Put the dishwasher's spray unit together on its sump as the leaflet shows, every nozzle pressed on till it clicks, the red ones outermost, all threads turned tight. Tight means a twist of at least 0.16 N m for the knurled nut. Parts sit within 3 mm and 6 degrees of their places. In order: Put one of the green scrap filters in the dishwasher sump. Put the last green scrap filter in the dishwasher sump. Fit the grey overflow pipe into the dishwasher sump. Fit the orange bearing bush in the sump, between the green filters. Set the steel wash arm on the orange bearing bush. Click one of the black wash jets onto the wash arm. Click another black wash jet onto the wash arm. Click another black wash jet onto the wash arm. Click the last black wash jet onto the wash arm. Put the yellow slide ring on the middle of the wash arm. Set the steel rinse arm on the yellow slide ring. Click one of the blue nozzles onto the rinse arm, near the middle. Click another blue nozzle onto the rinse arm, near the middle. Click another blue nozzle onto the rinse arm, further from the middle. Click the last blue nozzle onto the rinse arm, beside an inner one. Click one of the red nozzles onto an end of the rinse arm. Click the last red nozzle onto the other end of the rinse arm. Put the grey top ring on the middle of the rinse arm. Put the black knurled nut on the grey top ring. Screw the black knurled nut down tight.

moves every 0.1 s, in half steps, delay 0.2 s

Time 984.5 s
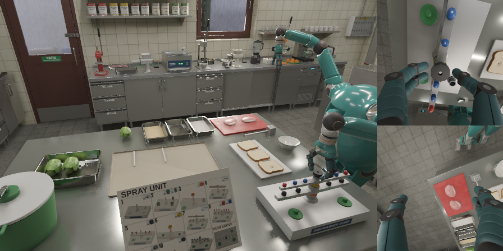C526 R665592703501600500496500400126t500425646i512574647m488574647e734558690 L636653453500600500452500588046t500533645i512470646m488469646e709610454

L500500500499390499500
L500498500500390500500
L499500501500392500500
L500500500501392499500
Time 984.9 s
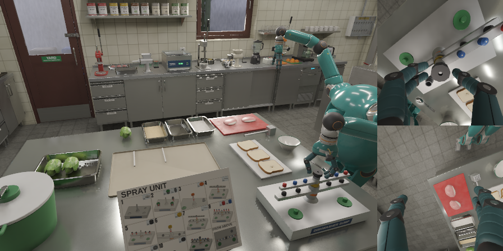C526 R666592703501600500496500400126t500425646i512574647m488574647e734558690 L636653453500600500403500526046t500533645i512470646m488469646e709610454

L500500500501390499500
L500500500500390500500
L500500500500392500500
L500500500501392499500
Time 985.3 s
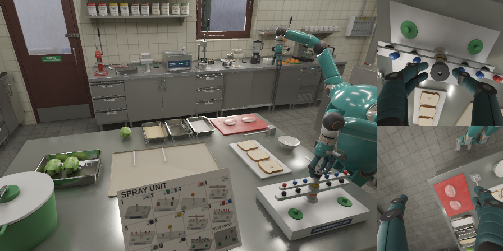C526 R665592703501600500496500400126t500425646i512574647m488574647e734558690 L636653453500600501410501457046t500533645i512470646m488469646e709610454

L500500500501390499500
L500500500499392499500
L500500500499392499500
L500498500500390500500
